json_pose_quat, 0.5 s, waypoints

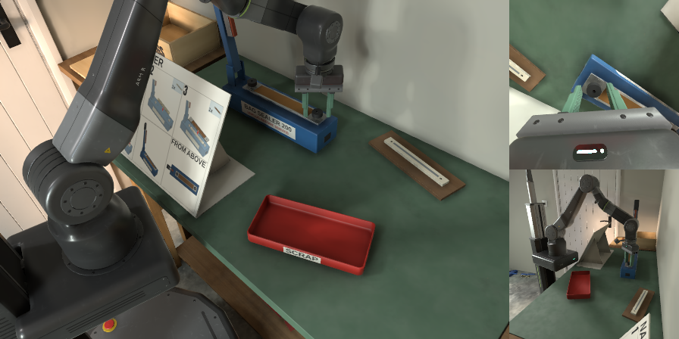R 642 68 100, 0 0 -100, -83 57 0, 46. Base. Camera 144 -604 736, 29 64 -71, 87 -48 -7
{"arm": {"position": [0.642, 0.068, 0.100], "rotation": [0.000, 0.466, -0.885, 0.000], "gripper": 0.046}, "base": [0.000, 0.000, 0.000]}

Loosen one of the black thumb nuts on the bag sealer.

{"arm": {"gripper": 0.017}}
